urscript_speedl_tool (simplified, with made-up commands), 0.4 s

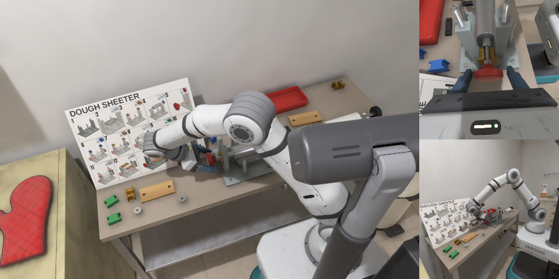R -88 873 663, 68 70 20, 28 -1 -96, 74. Base. Camera 1697, -8 75 65, 99 10 0

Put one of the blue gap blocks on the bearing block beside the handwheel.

speedl(in_tool([0.001, -0.002, -0.033, -0.01, 0.00, 0.01]), a=5)
rq_move(83)
set_base([0.000, 0.000, 0.000])
